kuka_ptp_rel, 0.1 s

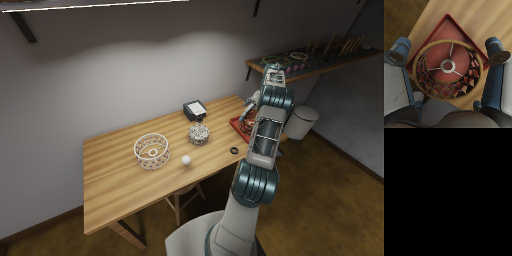R joints 44 -5 45 58 0 77 -43, 565 -430 109, 0 0 -100, 100 7 0, 160, tips 0 -105 150, 106 0 150, 0 105 150, -106 0 150. Torso joints 524. Base. Head -18 45. Camera 18 138 699, 67 -22 -71, -31 -95 0

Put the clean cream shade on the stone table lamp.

PTP_REL {A1 -0.50, A2 -0.97, A3 -3.84, A4 3.61, A5 -0.03, A6 0.21, A7 -0.24}
